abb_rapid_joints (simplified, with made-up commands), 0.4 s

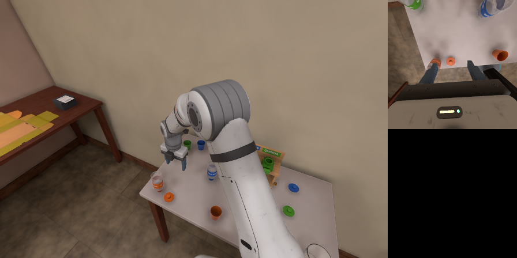R joints -38 39 98 -1 43 55, 497 345 200, 0 -1 -100, -28 -96 1, 74. Torso joints 576. Base. Camera 7 166 856, 75 14 -65, 19 -98 0
MoveAbsJ [-38.5,39.3,98.4,-0.7,43.0,55.3], v10, fine, tool0;
g_MoveTo 73.9;
Set_torso [575.7];
Set_base [0.0,0.0,0.0];

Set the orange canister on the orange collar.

MoveAbsJ [-46.2,44.8,90.7,-0.3,45.0,62.6], v300, fine, tool0;
